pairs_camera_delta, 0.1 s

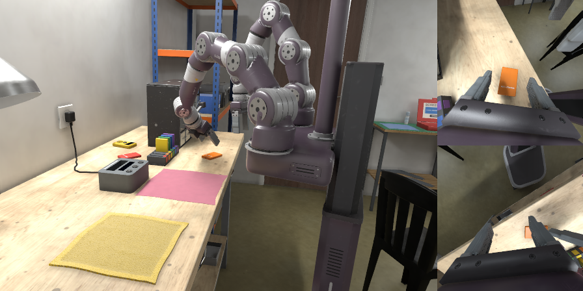R 100 -72 1317, 4 97 22, -53 21 -82, 76. L -41 -23 1295, 42 55 72, 77 21 -61, 76. Base. Camera 562, 4 -96 -27

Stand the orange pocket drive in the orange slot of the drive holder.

R: position x=+0 y=+0 z=+0 | L: position x=-2 y=+29 z=+5
